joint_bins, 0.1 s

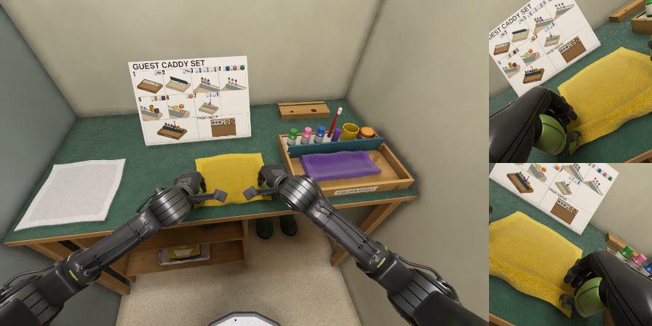R joints 25 23 -45 109 7 -69 47, 498 -58 38, 17 16 -97, 97 12 19, 18, tips 15 30 124, 21 63 125, 4 64 125, -13 64 121, -27 66 109. L joints 24 34 -48 118 2 -76 65, 474 130 38, 19 -11 -98, -98 -12 -18, 18, tips 15 -30 124, 21 -64 126, 4 -64 125, -13 -64 122, -27 -66 109. Torso joints 434. Base. Head 0 48. Camera 101 0 601, 67 0 -75, 0 -100 0

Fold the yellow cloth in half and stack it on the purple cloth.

130 128 129 129 130 125 127 106 128 122 128 128 134 128 128 133 128 128 132 128 128 133 128 129 128 129 129 131 126 127 109 128 134 128 128 122 128 128 122 128 128 123 128 128 123 128 128 128 128 128 128 128
